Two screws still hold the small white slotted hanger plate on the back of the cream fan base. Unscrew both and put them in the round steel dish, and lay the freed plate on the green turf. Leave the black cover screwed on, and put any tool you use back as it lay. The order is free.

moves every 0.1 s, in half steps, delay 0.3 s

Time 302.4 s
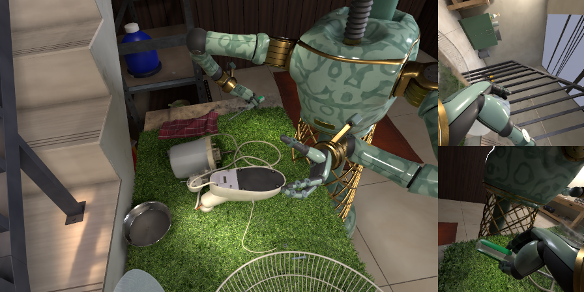C545 R521662468533590528577491437016t514524603i519554605m504552604e479584438 L525592330414450494506478597081t513511603i518411604m503410605e604608323

R504542511501490502500
R503530503
R503514501
hold
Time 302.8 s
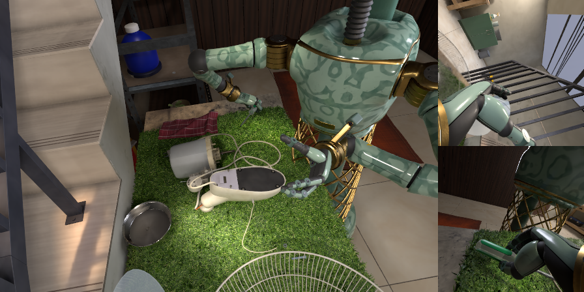C545 R522674475527591533588491453016t514524603i519554605m504552604e479596437 L525592330414450494506478597081t513511603i518411604m503410605e604609323

R502500499
hold
Le497508497
R500506500503500497500
R500512500507502491500
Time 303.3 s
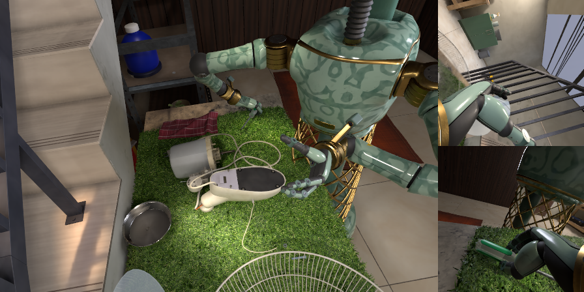C545 R522676475526591533588492453016t514524603i519554605m504552604e479598438 L525592330414450494506478597081t513511603i518411604m503410605e604609323

R502518499511504489500
R502522499513504489500
R502520499508504493500e509538484
R502514499503502497500e508528486
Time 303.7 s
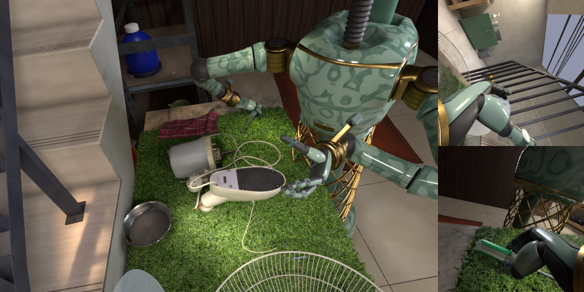C545 R522679475532587537587489451016t514524603i519554605m504552604e480603435 L525592330414450494506478597081t513511603i518411604m503410605e604610323

R502510499
R502506499500500500500
R502502499
hold
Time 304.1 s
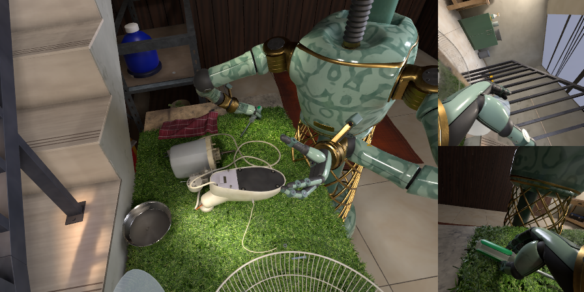C545 R522682475536584540585488449016t514524603i519554605m504552604e481609433 L525592330414450494506478597081t513511603i518411604m503410605e604609323

hold
Rt501508498i499493498m500498499
R502502499t500499500i500499500m500499500
Rt500499500i500502500m500502500
Rt500498500i500503500m500503500
Rt500498500i500504500m500505501
